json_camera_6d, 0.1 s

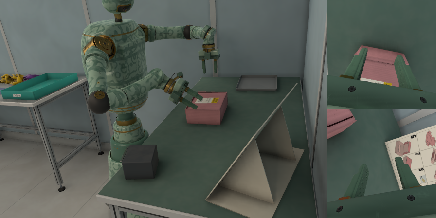R 148 -29 1196, 85 51 -10, 30 -63 -72, 50. L 263 -214 1537, 12 92 38, 93 3 -37, 50. Base. Camera 595, -12 -92 -38
{"right": {"position": [0.148, -0.029, 1.196], "rotation": [0.429, -0.582, 0.691, 0.297, -0.631, -0.716], "gripper": 0.050}, "left": {"position": [0.263, -0.214, 1.537], "rotation": [0.351, -0.392, 0.850, 0.929, 0.033, -0.368], "gripper": 0.050}, "base": [0.000, 0.000, 0.000]}

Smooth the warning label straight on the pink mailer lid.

{"right": {"position": [0.148, -0.029, 1.195], "rotation": [0.430, -0.580, 0.691, 0.297, -0.632, -0.716], "gripper": 0.050}, "left": {"position": [0.269, -0.222, 1.546], "rotation": [0.351, -0.396, 0.849, 0.929, 0.035, -0.368], "gripper": 0.050}, "base": [0.000, 0.000, 0.000]}
